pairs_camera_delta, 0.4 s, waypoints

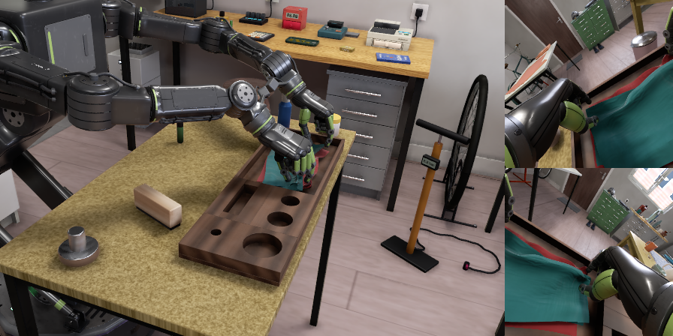R 102 20 1084, 15 86 49, 93 5 -37, 17, tips 16 25 125, 16 69 125, 6 45 68, -10 41 62, -22 40 56. L 171 -68 1248, 9 93 36, -93 -5 36, 16, tips 15 -26 124, 15 -69 125, 7 -43 68, -10 -40 62, -21 -39 56. Base. Camera 574, 5 -87 -48

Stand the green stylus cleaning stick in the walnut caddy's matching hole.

R: position x=+18 y=-9 z=-12 rotation rx=-2.6 ry=+3.3 rz=-6.3 grip=+16 thumb thumb_x=-1 thumb_y=-11 thumb_z=+0 index index_x=+0 index_y=+11 index_z=+0 middle middle_x=+0 middle_y=-1 middle_z=+7 ring ring_x=+0 ring_y=+0 ring_z=+4 little little_x=+1 little_y=-1 little_z=+4 | L: position x=+19 y=-9 z=-12 rotation rx=-2.8 ry=+3.5 rz=-6.7 grip=+17 thumb thumb_x=+0 thumb_y=+12 thumb_z=+0 index index_x=+0 index_y=-10 index_z=+0 middle middle_x=-1 middle_y=+0 middle_z=+6 ring ring_x=+0 ring_y=+0 ring_z=+3 little little_x=+1 little_y=+0 little_z=+3
